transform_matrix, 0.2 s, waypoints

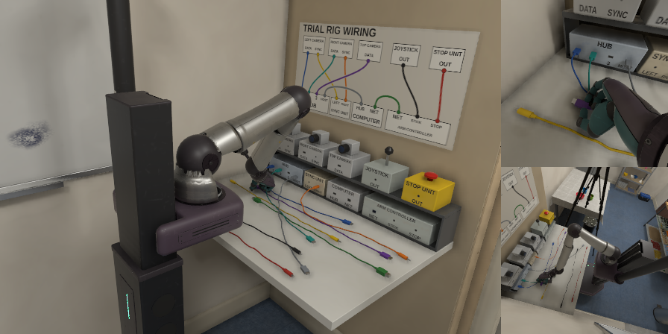R 549 325 -3, 1 52 -86, 100 0 0, 3, tips 18 36 105, 18 64 107, 7 44 70, -9 40 62, -21 39 56. Base. Camera -447 -806 683, 60 71 -36, 77 -64 4
matrix: 0.001 1.000 0.006 0.549 0.856 -0.004 0.517 0.325 0.517 0.004 -0.856 -0.003; gripper: 0.003; thumb: 0.018 0.036 0.105; index: 0.018 0.064 0.107; middle: 0.007 0.044 0.070; ring: -0.009 0.040 0.062; little: -0.021 0.039 0.056
base: 0.000 0.000 0.000

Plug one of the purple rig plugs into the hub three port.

matrix: 0.005 1.000 0.002 0.547 0.856 -0.006 0.517 0.325 0.517 -0.001 -0.856 0.007; gripper: 0.000; thumb: 0.020 0.056 0.093; index: 0.022 0.043 0.095; middle: 0.007 0.044 0.067; ring: -0.009 0.040 0.059; little: -0.021 0.039 0.054
